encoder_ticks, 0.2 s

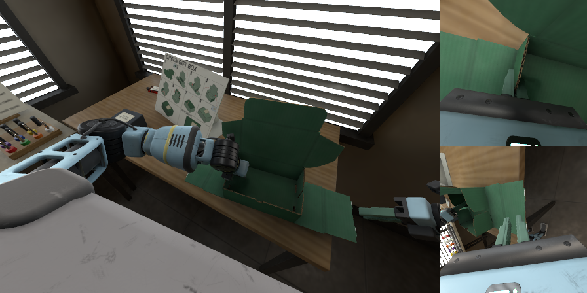R joints 115 71 -111 106 118 -46 13, 473 -293 81, 14 59 -79, 11 -81 -58, 13. L joints 91 33 -89 110 45 -79 83, 503 105 20, 40 -5 -92, 2 -100 6, 2. Torso joints 428. Base. Head 22 48. Camera 175 29 535, 62 25 -74, 37 -93 0
3352,2859,790,3250,3395,1528,2192,13,3081,2422,1039,3298,2558,1154,2990,2,428,0,0,2048,2298,2595

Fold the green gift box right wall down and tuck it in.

3241,2861,834,3145,3565,1517,1959,8,3073,2433,1046,3297,2566,1178,2983,0,427,0,0,2048,2298,2595
